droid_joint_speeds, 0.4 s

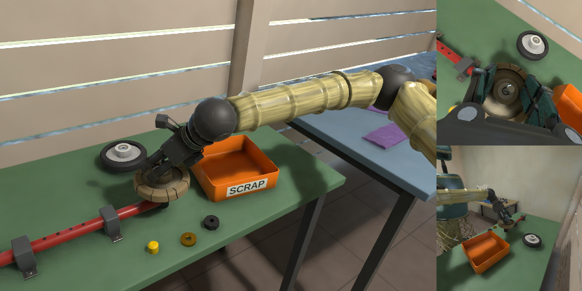R joints 101 53 81 117 60 70 69, 797 -202 139, 63 2 -78, 3 -100 0, 60. Torso joints 580. Camera 347 275 628, 43 -72 -54, -82 -56 9

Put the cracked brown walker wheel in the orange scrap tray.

[0.00, 0.00, 0.00, 0.00, 0.00, 0.00, 0.00, 0.68, 0.000]
